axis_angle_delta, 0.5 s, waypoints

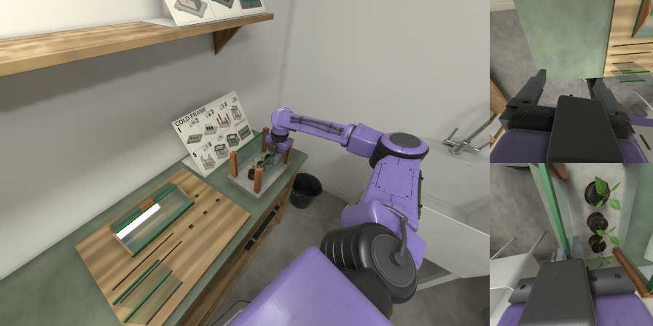R 472 -482 142, 0 0 -100, 98 22 0, 8. L 401 440 381, 0 0 -100, 0 -100 0, 94. Base. Head -37 46. Camera 115 -49 686, 56 -42 -72, -60 -80 0

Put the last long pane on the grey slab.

right position: 0.0 0.0 -1.3; rotation: -0.12 -0.98 -0.16 0.2; gripper: 0.0
left position: 0.0 0.1 0.0
base: 0.0 0.0 0.0
